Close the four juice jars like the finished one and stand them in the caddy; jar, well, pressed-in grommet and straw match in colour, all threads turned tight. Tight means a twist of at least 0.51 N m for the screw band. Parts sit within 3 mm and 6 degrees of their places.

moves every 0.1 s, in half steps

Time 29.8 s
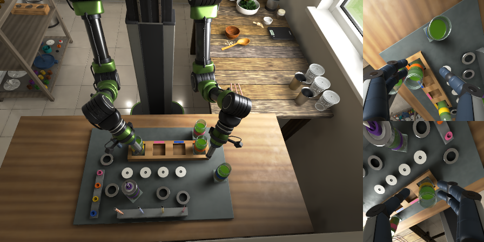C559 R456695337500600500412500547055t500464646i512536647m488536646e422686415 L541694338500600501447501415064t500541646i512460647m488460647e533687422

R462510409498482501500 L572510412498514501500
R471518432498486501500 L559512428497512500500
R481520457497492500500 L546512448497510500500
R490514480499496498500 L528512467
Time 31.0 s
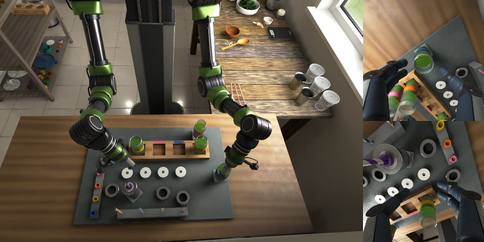C559 R450699322500600500407500538055t500464645i512536647m488536646e421681405 L555699321500600500439500420064t500541646i512460647m488460647e540680410

L497520502
L496544501
L496568501
L497572500
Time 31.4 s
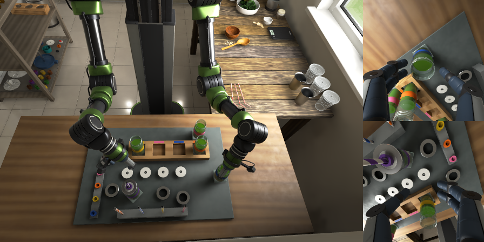C559 R450699322500600500407500538055t500464645i512536647m488536646e421681405 L554706321500600500439500420064t500541646i512460647m488460647e539681412

L498558501498500501500
L500536503
L500516503
L500504503500500500500
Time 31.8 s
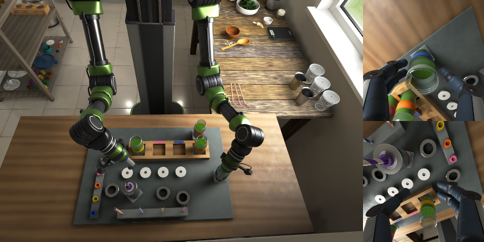C559 R450699322500600500407500538055t500464645i512536647m488536646e421681405 L554714321500600500439499420064t500541646i512460647m488460647e538682414

hold
Lt500496500i500504500m500504500
Lt500488500i500512500m500512500
Li500512500m500512500
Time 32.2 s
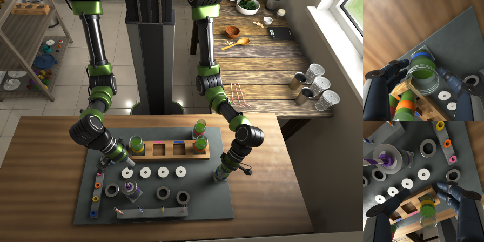C559 R450699322500600500407500538055t500464645i512536647m488536646e421681405 L554714321500600500439500420053t500535646i512466647m488466647e538682414

Lt500499500i500501500m500501500
Lt500494498i500505499m500504499
Lt500483495i500512497m500512497
Lt500474491i500520495m500520495
